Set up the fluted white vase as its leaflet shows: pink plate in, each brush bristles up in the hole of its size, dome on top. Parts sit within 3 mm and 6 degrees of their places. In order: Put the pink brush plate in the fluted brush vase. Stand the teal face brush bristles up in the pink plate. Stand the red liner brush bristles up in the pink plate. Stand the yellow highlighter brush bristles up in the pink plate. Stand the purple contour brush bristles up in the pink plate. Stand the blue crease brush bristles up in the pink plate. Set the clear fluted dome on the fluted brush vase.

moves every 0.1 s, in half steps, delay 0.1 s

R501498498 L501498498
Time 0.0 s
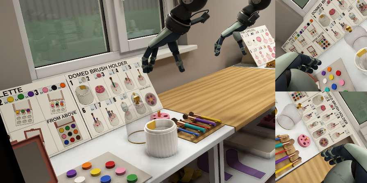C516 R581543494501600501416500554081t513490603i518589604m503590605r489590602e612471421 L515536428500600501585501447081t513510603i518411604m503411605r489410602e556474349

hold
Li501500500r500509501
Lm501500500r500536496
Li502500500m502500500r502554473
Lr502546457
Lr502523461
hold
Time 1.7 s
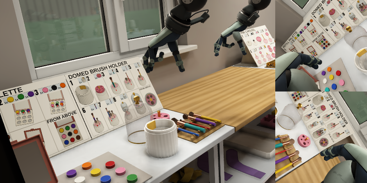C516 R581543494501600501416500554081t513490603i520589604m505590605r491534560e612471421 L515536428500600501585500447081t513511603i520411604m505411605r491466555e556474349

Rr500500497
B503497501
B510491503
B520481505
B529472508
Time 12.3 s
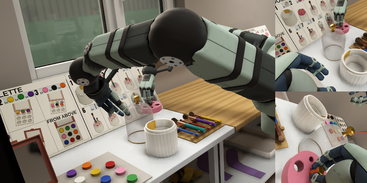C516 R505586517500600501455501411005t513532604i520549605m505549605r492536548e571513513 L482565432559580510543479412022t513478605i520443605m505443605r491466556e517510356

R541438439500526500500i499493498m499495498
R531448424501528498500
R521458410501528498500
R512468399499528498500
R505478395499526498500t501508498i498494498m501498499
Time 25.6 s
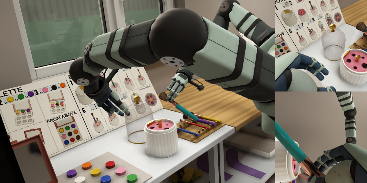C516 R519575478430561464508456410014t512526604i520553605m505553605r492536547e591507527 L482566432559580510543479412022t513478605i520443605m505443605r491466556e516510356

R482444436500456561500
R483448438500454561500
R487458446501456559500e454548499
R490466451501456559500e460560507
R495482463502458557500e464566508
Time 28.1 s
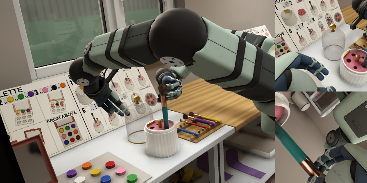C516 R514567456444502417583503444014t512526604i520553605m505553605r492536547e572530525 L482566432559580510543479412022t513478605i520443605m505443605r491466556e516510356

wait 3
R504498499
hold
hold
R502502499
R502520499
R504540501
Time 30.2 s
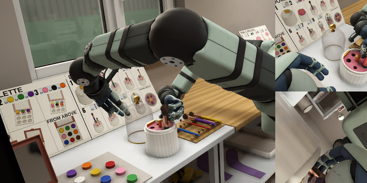C516 R515584455443501418582503443015t512526604i520553606m505554605r492536547e568542524 L482566432559580510543479412022t513478605i520443605m505443605r491466556e516510356

Rm500501500
Rt500500499i500501500
Rt500499500i500501500m500502500
Rt500496500i500504500m500504500
hold
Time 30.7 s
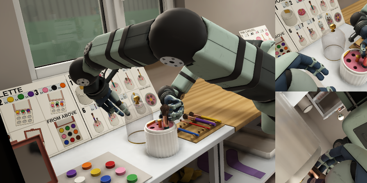C516 R514584456443501418582503443020t512523604i520555606m504556605r492535547e568542524 L482566432559580510543479412022t513478605i520443605m505443605r491466556e516510356

Rm500502500r500500502
Ri500501500r500499504
R508500509t501500500m501499500r500499504
R518500522r500499505e520506523
R528498540504504487500m501500500r500499505
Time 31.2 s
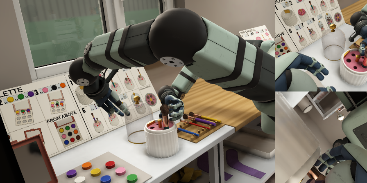C516 R516585458443501418582503443025t512520605i520558606m505558605r492534551e570542526 L482566432559580510543479412022t513478605i520443605m505443605r491466556e516510356

R534494552511514464500
R533496556517524444500
R529498557519530437500
R527504556518534432500
R526508558516538434500
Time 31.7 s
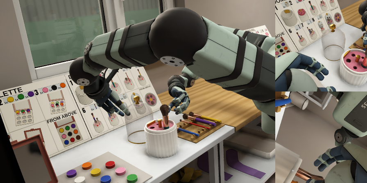C516 R523586473436540434563477426025t513520605i520558606m506558605r492534555e583525532 L482565432559580510543479412022t513478605i520443605m505443605r491466556e516510356

R526510558515544436500e559446512
R528512561513546435500
R528514559510548438500
R526516558509552442500
R527516556507554444500
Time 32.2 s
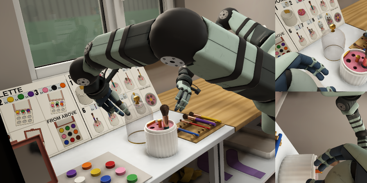C516 R530591490450580466508465407025t513520605i520558606m506558605r492534555e597512534 L482565432559580510543479412022t513478605i520443605m505443605r491466556e516510356

R526518554504558445500
R524518551503560449500
R523518547502562452500
R519520539501562456500
R512524529499562460500
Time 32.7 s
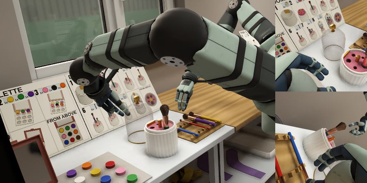C516 R537596503478597488444478420025t513520605i520558606m506558605r492534555e605503530 L482565432559580510543479412022t513478605i520443605m505443605r491466556e516510356

R506528516498548472500
R501530504498524485500
R501524498499508496500
R501512498
hold
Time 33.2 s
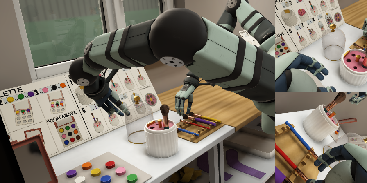C516 R537603506489599491425486435025t513520605i520558606m506558605r492534555e602504530 L482566432559580510543479412022t513478605i520443605m505443605r491466556e516510356

hold
hold
R498512499503500497500t500504500i500495500m500496500
R494524500506500493500t500505500i500494500m500494500
R494530498506500495500t500505500
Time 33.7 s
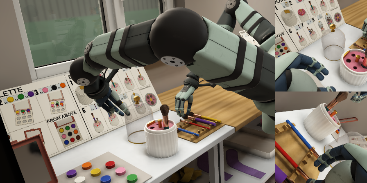C516 R537605506491599493425489435020t513523605i520555606m506555606r492534555e599504529 L482565432559580510543479412022t513478605i520443605m505443605r491466556e516510356

R497526497t500506499i500497499m500497499
R499522498t500501500i500499500m500499500
R501518498t500501500
hold
R500502500
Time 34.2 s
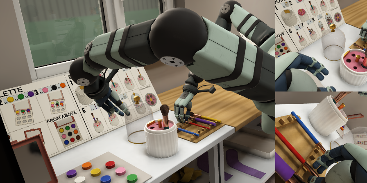C516 R536611505492600494425490435013t513527604i520552606m506552605r492534555e596508530 L482566432559580510543479412022t513478605i520443605m505443605r491466556e516510356

hold
hold
Rt500501500i500497500m500498500
Rt500505500i500494500m500494500
Ri500494500
Rt500505500i500493500m500494500
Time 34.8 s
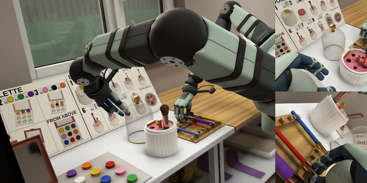C516 R536611505492600494425490435007t513529605i520548606m506548606r492534555e596508530 L482566432559580510543479412022t513478605i520443605m505443605r491466556e516510356

Rt500501499m500498499
Rt500506498i499496498m499497498
Rt501510496i499495497m499496497r500500498
Rt501514496m499495498
Rt501513496i499495498m500496498r500500497
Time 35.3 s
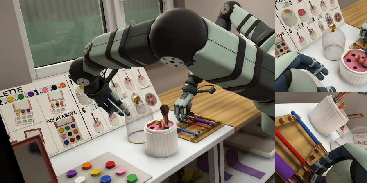C516 R536611505492600494425490435004t513530604i520546606m505547605r492534554e596508530 L482566432559580510543479412022t513478605i520443605m505443605r491466556e516510356

Ri498494498m500495498
Rt501511496r500500498
Ri498493497r500500498
hold
R502496499r500500498
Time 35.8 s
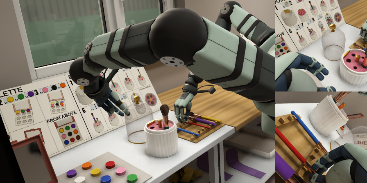C516 R536611505492600494425490435004t513530604i520546605m506547605r492534551e596508530 L482566432559580510543479412022t513478605i520443605m505443605r491466556e516510356

R502480499
R501462498501496504500i499494498r500501498
R493446494499482523500
R488438486496468541500
R481432473495458553500r500501499
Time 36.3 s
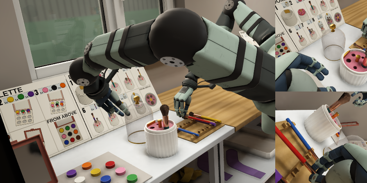C516 R534601504478597491436479426004t513530604i520546606m506547605r492535548e602505531 L482565432559580510543479412022t513478605i520443605m505443605r491466556e516510356

R474430463495452559500
R471430451496450561500
R471430445495450563500
R472432441495452563500r500501499
R472434441494452561500
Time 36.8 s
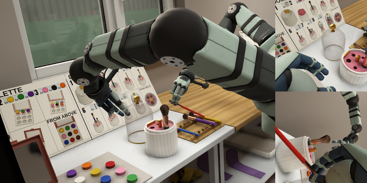C516 R525582490439573469492455411004t513530604i520546606m506547605r492536548e603512536 L482566432559580510543479412022t513478605i520443605m505443605r491466556e516510356

R475436438494452561500
R477438439494450561500
R478442441496452561500
R479446444496452561500
R483452447494452561500
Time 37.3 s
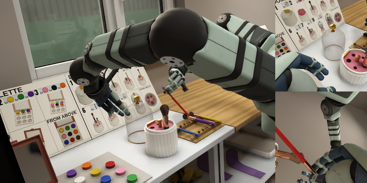C516 R518565474431534436554465423004t513530604i520546606m506547605r492536547e589521535 L482566432559580510543479412022t513478605i520443605m505443605r491466556e516510356

R485460452494452561500e429570485
R488472463495454559500e441588488
R493484475496458553500e453596490
R498500487497472537500e467578492
R501510496498486520500e483550493
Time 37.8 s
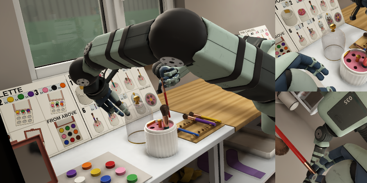C516 R515559464452502412588496452004t513530604i520546606m506547605r492536547e576540531 L482566432559580510543479412022t513478605i520443605m505443605r491466556e516510356

R504510499e492528500
R504504499499498502500
hold
hold
hold
R503504497
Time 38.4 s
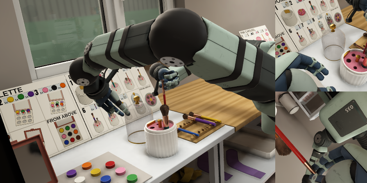C516 R515560464455500411589499455004t513530604i520546606m506547605r492536547e575544531 L482566432559580510543479412022t513478605i520443605m505443605r491466556e516510356

R504508495498500501500
R504510495495500503500
R503510497
R502510499
R502510499
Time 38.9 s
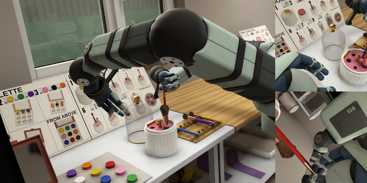C516 R515563463455497411589499455004t513530604i520546606m506547605r492536547e575546531 L482566432559580510543479412022t513478605i520443605m505443605r491466556e516510356

R504512499
R504512499498500501500
R502510499
R502506499500500500500
hold
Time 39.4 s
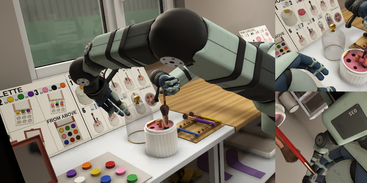C516 R515566463455496411589499455004t513530604i520546606m506547605r492536547e574548530 L482566432559580510543479412022t513478605i520443605m505443605r491466556e516510356

hold
R504520499t502511496
R504542499
R504558501498500499500
R504558501e501550496
